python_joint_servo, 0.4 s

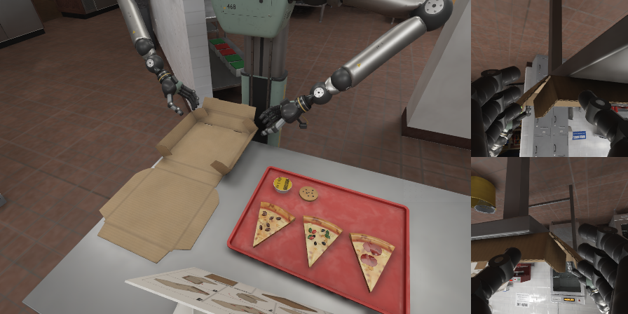R joints 68 84 -124 127 -6 7 -54, 322 -190 924, 24 74 -62, -96 28 -4, 62, tips 0 -41 145, 23 39 146, 0 39 147, -23 39 147. L joints 68 80 -125 129 -4 2 -53, 322 163 923, 25 -74 -63, 96 28 4, 63, tips 0 41 145, 23 -39 147, 0 -39 147, -23 -39 147. Torso joints 843. Base. Camera 1130 417 1526, -67 -32 -67, -41 91 -3
right.servo_j([1.191, 1.467, -2.166, 2.216, -0.110, 0.127, -0.948])
right.gripper.move(0.062)
right.move_thumb(0.000, -0.041, 0.145)
right.move_index(0.023, 0.039, 0.146)
right.move_middle(0.000, 0.039, 0.147)
right.move_ring(-0.023, 0.039, 0.147)
left.servo_j([1.185, 1.402, -2.187, 2.249, -0.062, 0.034, -0.923])
left.gripper.move(0.063)
left.move_thumb(0.000, 0.041, 0.145)
left.move_index(0.023, -0.039, 0.147)
left.move_middle(0.000, -0.039, 0.147)
left.move_ring(-0.023, -0.039, 0.147)
torso.move(0.843)
base.move(0.000, 0.000, 0.000)

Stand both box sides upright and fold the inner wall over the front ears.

right.servo_j([1.090, 1.381, -2.104, 2.244, -0.057, 0.017, -0.928])
left.servo_j([1.094, 1.307, -2.121, 2.264, -0.021, -0.070, -0.906])
left.move_index(0.023, -0.039, 0.146)
